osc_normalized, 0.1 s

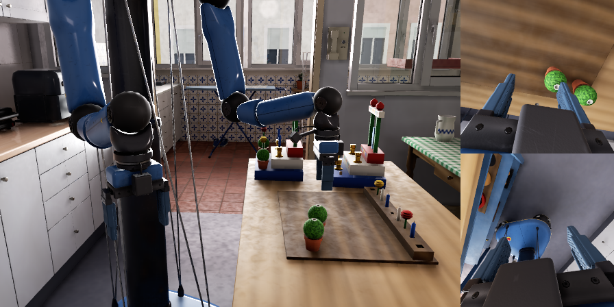R 480 -216 166, 0 0 -100, 0 -100 0, 94. L 474 323 143, 1 3 -100, 80 -60 -1, 70. Base. Camera 1123 -431 495, -80 54 -27, 56 83 0

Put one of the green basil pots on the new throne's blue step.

[0.000, 0.000, 0.000, 0.000, 0.000, 0.000, -1.00, 0.048, -0.089, -0.037, 0.000, 0.000, 0.000, -0.49, 0.000, 0.000, 0.000]
